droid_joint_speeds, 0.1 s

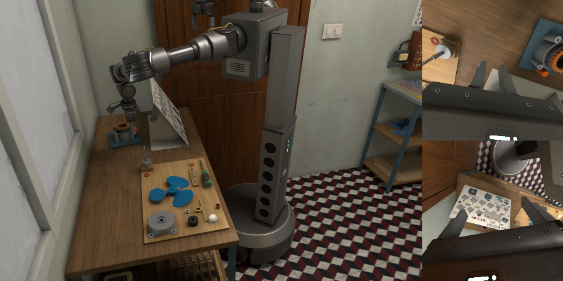R joints 145 -2 -92 109 -61 50 137, 311 45 534, -1 0 -100, -97 24 1, 110. L joints 83 71 -103 102 -71 -7 -7, 420 510 145, 1 1 -100, 79 -61 0, 26. Torso joints 850. Base. Camera -556 1378 842, 45 -73 -52, -85 -52 -2

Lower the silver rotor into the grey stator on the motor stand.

[0.00, 0.00, 0.00, 0.00, 0.00, 0.00, 0.00, 0.00, 0.10, 0.59, 0.10, 0.42, -0.20, 0.01, -0.17, 0.76, 0.000, 0.000, 0.000, 0.00]
